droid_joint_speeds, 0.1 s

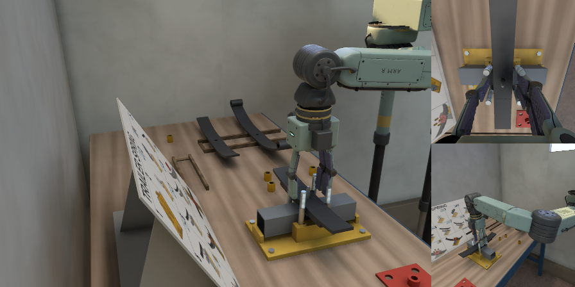R joints -85 98 85 90 82 95 84, 653 351 107, 0 0 -100, -100 -1 0, 54. Torso joints 620. Base. Camera 1019 1007 515, -24 -89 -39, -96 27 -3

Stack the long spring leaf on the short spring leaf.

[0.06, 0.23, -0.17, -0.08, -0.21, 0.19, -0.29, 0.55, 0.000, 0.000, 0.000, 0.00]
